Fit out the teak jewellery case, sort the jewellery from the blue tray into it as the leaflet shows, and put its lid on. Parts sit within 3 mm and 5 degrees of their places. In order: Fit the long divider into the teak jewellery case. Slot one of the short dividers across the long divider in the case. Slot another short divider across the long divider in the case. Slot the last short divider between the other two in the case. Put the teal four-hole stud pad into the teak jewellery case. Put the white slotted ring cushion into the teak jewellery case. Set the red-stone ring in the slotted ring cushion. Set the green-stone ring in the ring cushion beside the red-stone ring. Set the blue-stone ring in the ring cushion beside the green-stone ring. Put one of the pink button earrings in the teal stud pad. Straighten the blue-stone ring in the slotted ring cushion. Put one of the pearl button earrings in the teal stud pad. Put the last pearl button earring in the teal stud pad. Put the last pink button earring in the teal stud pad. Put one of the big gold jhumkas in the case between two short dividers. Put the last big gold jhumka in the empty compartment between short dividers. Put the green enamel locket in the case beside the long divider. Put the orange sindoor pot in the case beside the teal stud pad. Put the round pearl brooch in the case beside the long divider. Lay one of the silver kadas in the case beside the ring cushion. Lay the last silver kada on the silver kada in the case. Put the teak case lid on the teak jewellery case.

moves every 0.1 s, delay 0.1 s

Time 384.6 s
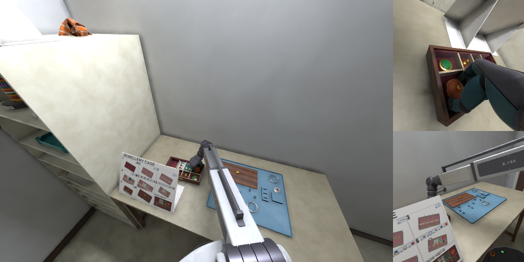C539 R501727407510599504411511456026t515514622i515576623m507533570r492529565l483531557e521666397

Rt500498500i500506500m500502509r499501507l500500509
Rt500501500m500502509r499500505l500500506
Rt500502500m500503508r499501507l499501507
Rt500502500m500501503
Rm500501503r500501503
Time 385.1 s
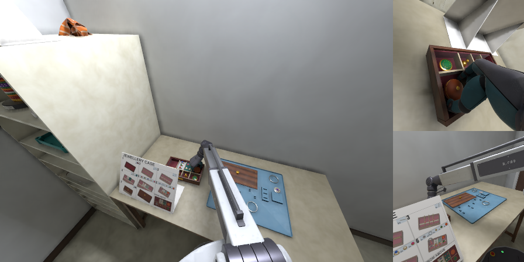C539 R501727407510599504411511456033t515511622i515582623m507535582r492530574l482531565e521666397

Rm500501503r500501503l500501505
hold
R500499500m499501504
R500496500
R500490501
R501483501
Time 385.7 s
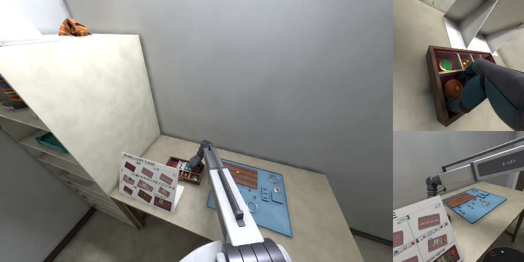C539 R501726407510599504411511456032t515513622i515582623m506536586r492531578l482532570e521665396

R501479500
R500480500
R500485500
hold
hold
